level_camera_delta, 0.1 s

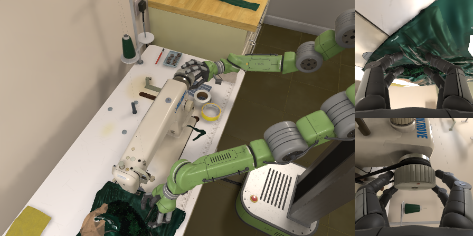R 34 790 788, -91 -3 -42, 4 -100 -2, 86, tips 19 -50 146, 18 52 147, -18 49 147, -18 -46 147. L -94 938 254, -47 85 -23, 44 0 -90, 46, tips 19 31 146, 18 -31 146, -18 -31 147, -18 31 147. Camera 963, 0 81 59, 100 0 0

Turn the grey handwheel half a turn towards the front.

R499501499489500475503t500497500i500500500m500500499r500498500 L502506500500500499507t500500500i500495502m500500500r500499500
